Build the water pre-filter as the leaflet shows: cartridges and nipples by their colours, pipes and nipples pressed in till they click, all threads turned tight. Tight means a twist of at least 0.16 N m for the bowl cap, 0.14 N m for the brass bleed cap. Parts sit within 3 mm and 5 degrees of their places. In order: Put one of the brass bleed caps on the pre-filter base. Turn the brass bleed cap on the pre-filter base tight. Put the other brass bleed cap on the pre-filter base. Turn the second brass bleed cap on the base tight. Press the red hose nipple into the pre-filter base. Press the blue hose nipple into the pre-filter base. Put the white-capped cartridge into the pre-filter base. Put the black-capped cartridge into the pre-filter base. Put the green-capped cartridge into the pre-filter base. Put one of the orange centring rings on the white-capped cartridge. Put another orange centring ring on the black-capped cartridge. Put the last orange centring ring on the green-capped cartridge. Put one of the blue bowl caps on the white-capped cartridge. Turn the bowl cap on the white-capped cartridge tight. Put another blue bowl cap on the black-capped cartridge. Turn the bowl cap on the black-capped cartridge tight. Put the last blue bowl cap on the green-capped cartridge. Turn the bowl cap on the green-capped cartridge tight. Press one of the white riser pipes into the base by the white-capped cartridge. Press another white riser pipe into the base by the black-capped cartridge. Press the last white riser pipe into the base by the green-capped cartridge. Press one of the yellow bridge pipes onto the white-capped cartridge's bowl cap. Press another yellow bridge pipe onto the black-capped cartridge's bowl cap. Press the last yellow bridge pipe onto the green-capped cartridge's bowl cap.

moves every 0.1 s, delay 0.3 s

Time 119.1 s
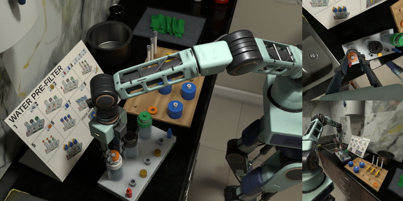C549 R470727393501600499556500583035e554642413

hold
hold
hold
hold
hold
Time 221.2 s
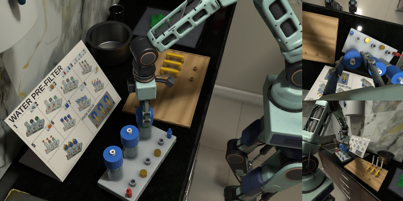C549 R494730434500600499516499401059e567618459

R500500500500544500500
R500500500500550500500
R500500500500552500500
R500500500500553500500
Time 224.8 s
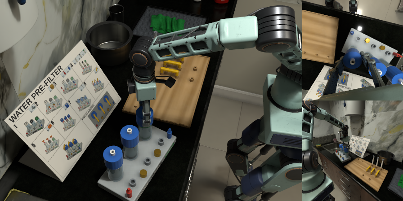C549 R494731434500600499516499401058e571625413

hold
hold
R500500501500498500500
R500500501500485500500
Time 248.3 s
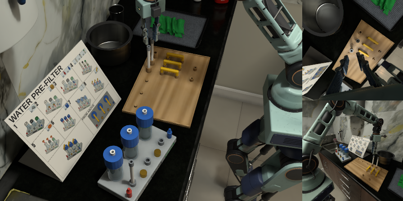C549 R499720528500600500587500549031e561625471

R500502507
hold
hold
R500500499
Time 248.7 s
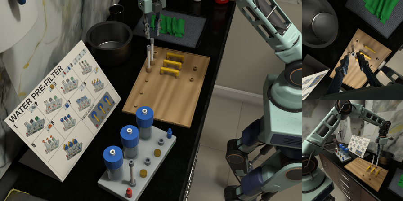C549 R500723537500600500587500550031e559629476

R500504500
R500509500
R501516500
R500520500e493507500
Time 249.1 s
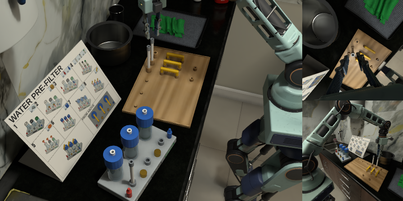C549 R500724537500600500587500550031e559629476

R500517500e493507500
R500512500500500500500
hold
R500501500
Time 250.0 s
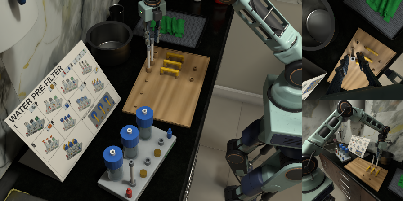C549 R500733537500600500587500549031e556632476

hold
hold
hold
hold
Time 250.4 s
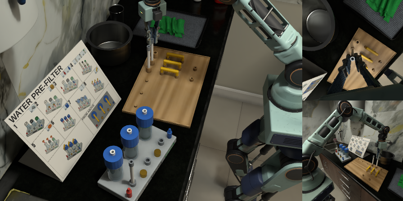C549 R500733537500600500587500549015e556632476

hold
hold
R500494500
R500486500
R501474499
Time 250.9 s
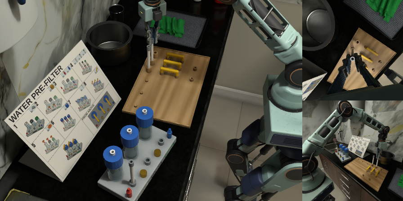C549 R500733537500600500587500549015e556632476

R502466495
R507462482500498500500
R513462467500495500500
R518468454500494500500
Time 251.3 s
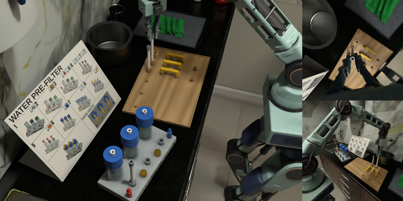C549 R501722536500600500587500549015e559628475

R521475447499493499500
R521479444499493498500
R519479442499493499500
R516479441499492499500
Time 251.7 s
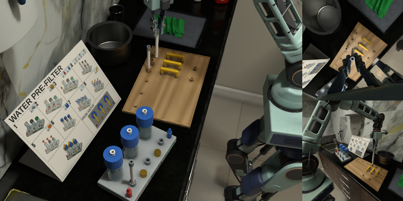C549 R508708518499600501582501557015e573614463

R514479441499492499500
R509479441499492499500
R504478440499492499500
R499477440500492499500
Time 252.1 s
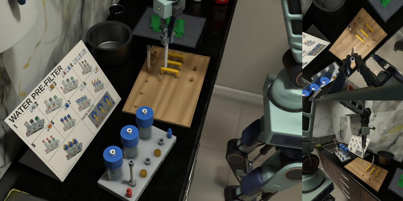C549 R515699492499600501575500566015e591605454

R494478440500492499500
R488478441499492499500
R482479442499492500500
R478483442499493500500
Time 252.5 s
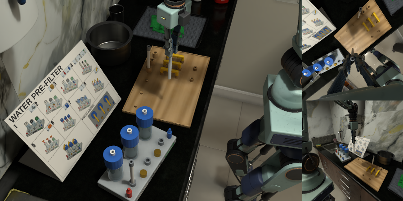C549 R516689466500600501566499575015e600602450

R476489442499493500500
R476502442499493500500
R478515444499494500500
R482529449500495501500e478511477
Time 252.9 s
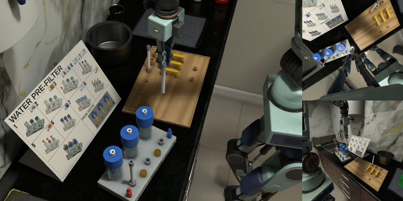C549 R507681440501600501557499582015e594604444

R485540454500496501500
R490548461499497501500
R493553469499498501500
R496549477
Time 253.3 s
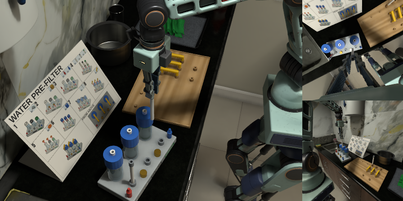C549 R499693417501600501551498586015e583609435

R498543482
R500530489
R500519495
R500508498
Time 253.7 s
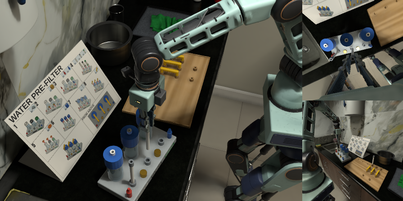C549 R497714406501600501549499587015e576615428

hold
hold
hold
hold
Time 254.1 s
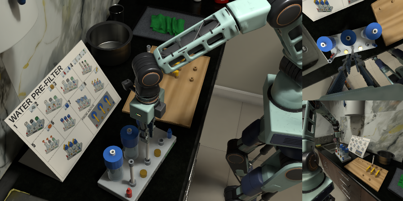C549 R497719404500600500549500587015e575616427

hold
R500504501
R500509501
R500511501499499500500
R500511500
R500511500
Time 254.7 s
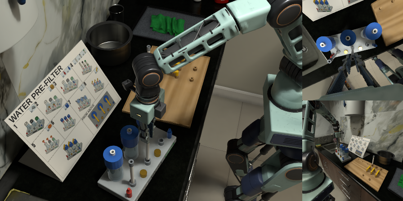C549 R497721405500600500549499587015e574616427

R501512500
R501512500
R501512500501500499500
R501516500
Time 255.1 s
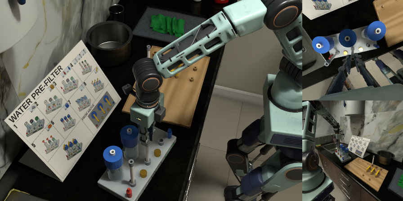C549 R497726405500600500549500587015e573617427

R502520500
R502520501
hold
hold
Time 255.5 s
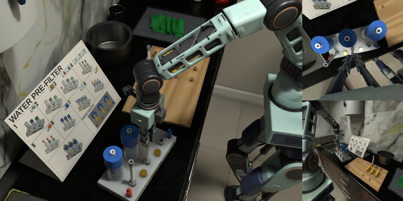C549 R497726405500600500549500587015e572618426

R501514501
R501509500
R500503500500501499500
R500498500
R500497500500500500500
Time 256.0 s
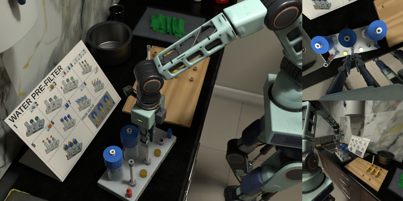C549 R497726405500600500549500587015e572617426

hold
hold
R500500500
hold
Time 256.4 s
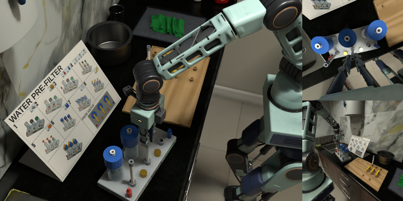C549 R497726405500600500549500587015e573617426

hold
hold
R501500500500500500513
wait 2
R500500500
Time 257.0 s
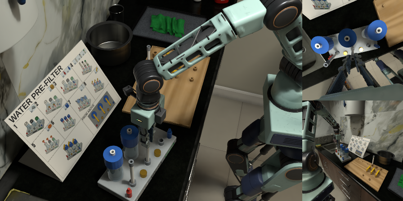C549 R497726405500600500549500587015e573617426

hold
R499493500
R499484501
R500473506
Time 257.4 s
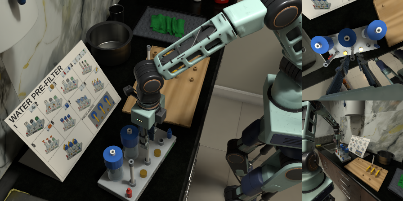C549 R497726405500600500549500587028e573617426

R500466513500500500503
R500473531
R500488550
R500499562500501499500
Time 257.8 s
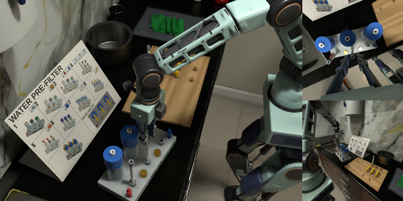C549 R497717406500600500549500587028e577614429

R500503567
R500504568
R500504568
R500504567
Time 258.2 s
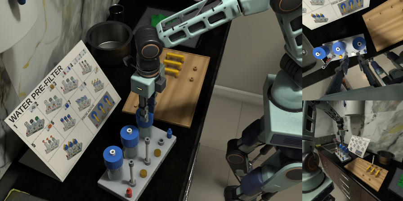C549 R497712428500600499550501587031e579611439

R500504568501501500500
R500504568
R500504568
R500504568
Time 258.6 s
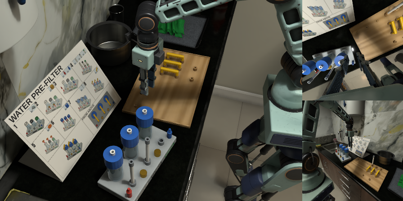C549 R497714459500600499550501587031e577611448

R500504567
R500505567501501500500
R500507567
R500511561e482519525
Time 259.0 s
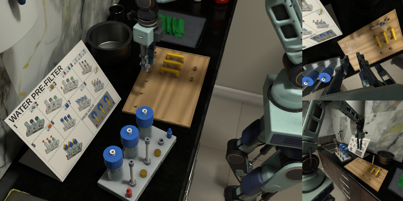C549 R496716489500600499550501586031e571615459

R500516552
R500514535501500500500
R500509522
R500504510
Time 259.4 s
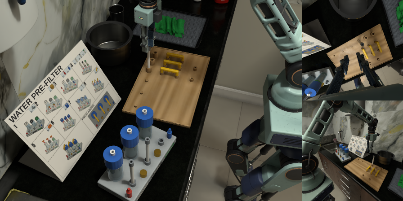C549 R496720517500600499551501586031e563623470

R500502503
hold
hold
R500504499
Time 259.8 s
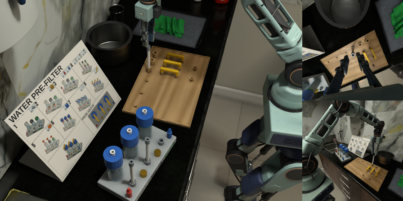C549 R496723525500600499551500586031e561625474

R501509499
R500516499
R500519500
R500517500
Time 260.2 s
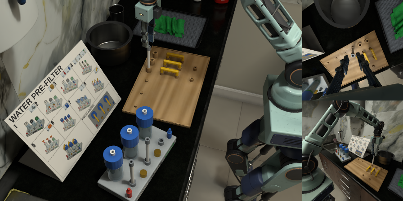C549 R496725525500600500551500586031e561626474

R500512500
R500506500
hold
hold
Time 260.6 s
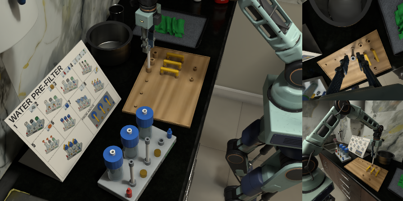C549 R496732525500600500551500586031e559628474

R500499500500500500469
hold
R500500500
hold
hold
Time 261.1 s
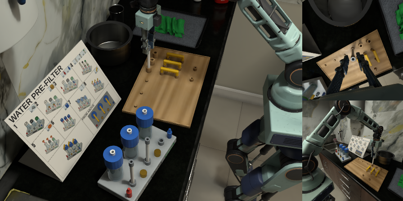C549 R496733525500600500551500586024e559628474

hold
hold
hold
hold
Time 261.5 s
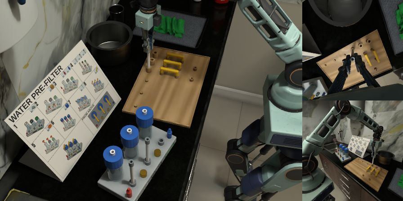C549 R496733525500600500551500586014e559628474

hold
R500493500
R500483499
R500471498
R501463494
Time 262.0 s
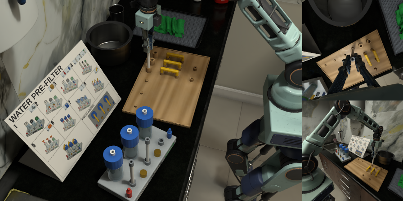C549 R496732525500600500551500586014e560627474

R502459479
R505465462
R506479446
R507494436500501499500
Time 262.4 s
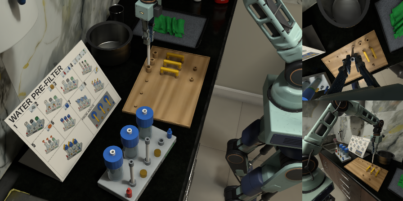C549 R497717521500600500551500586014e565621471

R507501432
R508502431
R508502432
R507502433
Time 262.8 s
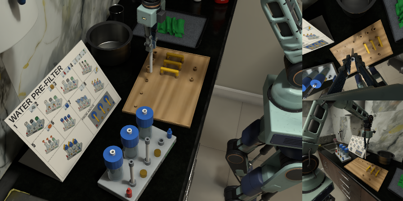C549 R500712494500600501552499586014e575612458

R507502431
R508502432499501500500
R508502432
R508504434
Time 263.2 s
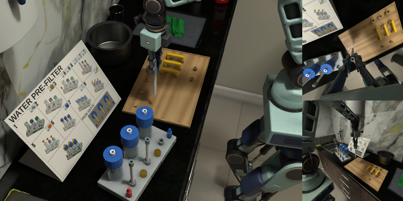C549 R504712464501600501552499586014e583608448

R506510440
R505515451
R504514466
R502510480
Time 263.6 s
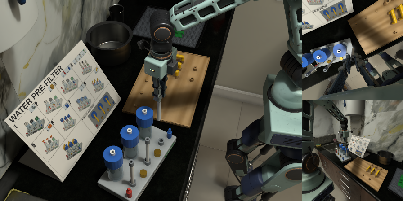C549 R507715435500600501552499585014e586607441

R501505492
R500501498
hold
hold
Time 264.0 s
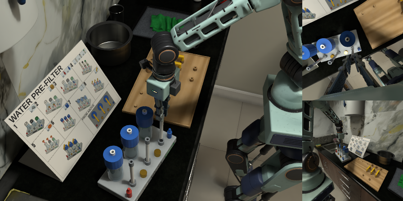C549 R508720425501600501552499585014e584608438

R500505501
R500510502499500500500
R500513501
R501514501
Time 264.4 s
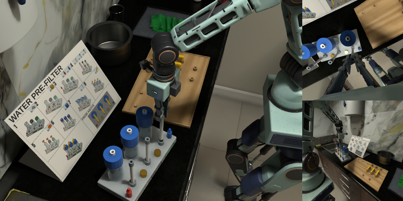C549 R508720425501600500552499585014e584608438

R501514500
R501513500e494504494
R501514500500500499500
R501518500
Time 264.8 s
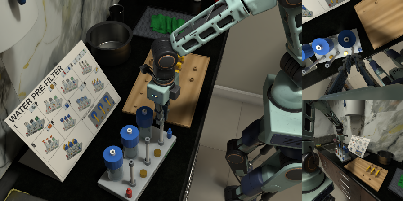C549 R509726425501600499553500585014e582609438

hold
R502518501
hold
R501518501501500498500
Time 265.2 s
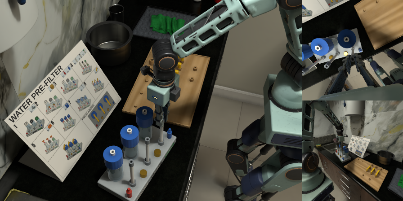C549 R509726425500600499553501585014e581610436

hold
hold
R501513500
R501508500500500499500
R500503500
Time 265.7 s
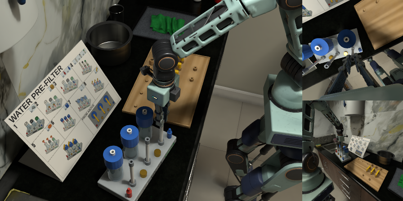C549 R509726425500600499553500585014e581610436

R500499500500500500500
R500498500
hold
hold
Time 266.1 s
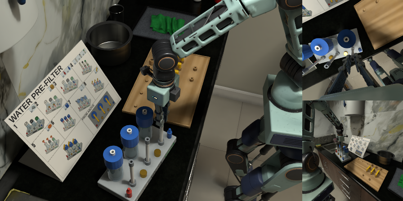C549 R509726425501600500553500585014e582610437

R500500500
hold
hold
hold
R500500500500500500514
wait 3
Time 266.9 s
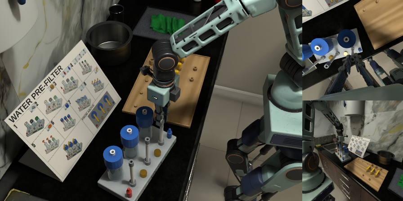C549 R509726425501600499553500585014e582610437

R500497500
R500490500
R500481502
R501472507500499500500
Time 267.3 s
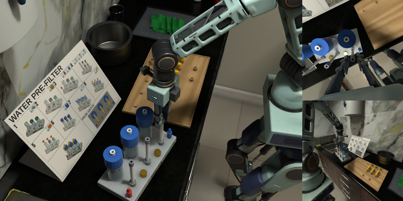C549 R509726425501600499553500585028e582609437

R502473517
R504488532500497500500
R505504546500496500500
R506515557500495499500
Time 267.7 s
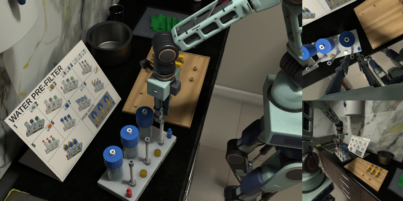C549 R509716427500600499552500586028e587607440

R507520561500494500500
R507522563501494500500
R508521563501495500500
R508520562501495500500
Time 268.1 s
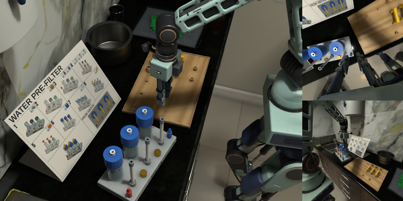C549 R511719449500600499546501589028e587606446

R508520563501494500500
R507520562501494500500
R507521562501495500500
R507523560501495500500
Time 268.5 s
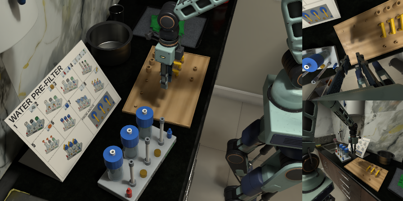C549 R514728476500600499539501592028e581609454

R507526557501496500500
R506527548501497500500
R504525536
R503519523
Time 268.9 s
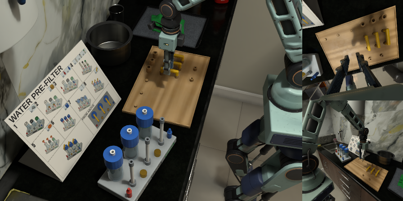C549 R517738503500600499531500595028e573615466

R502511512
R501504505
hold
hold
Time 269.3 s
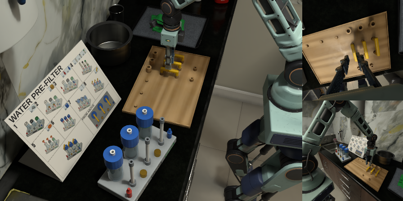C549 R519748517501600499529500596028e568620474

hold
R499504499
R500509499
R500516499
